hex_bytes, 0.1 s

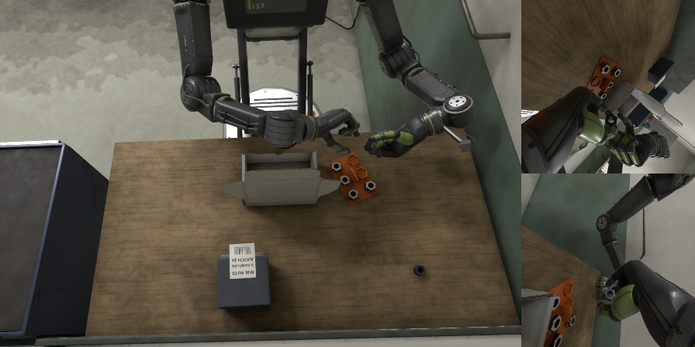R 199 812 433, 70 64 -32, 51 -13 85, 22, tips 15 21 125, 15 72 125, 6 43 74, -10 40 66, -22 39 60. L 253 813 425, -96 -25 -8, 21 -93 30, 10, tips 15 -30 124, 15 -63 125, 6 -45 63, -10 -43 56, -22 -41 51. Base. Camera 1774, -3 92 39, 100 4 0

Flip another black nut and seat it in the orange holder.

7E781A810800800800C4E800800800800800800800800800800800800800800800800800800800800800FFF800800800800800800800800800800800800800800800800800800
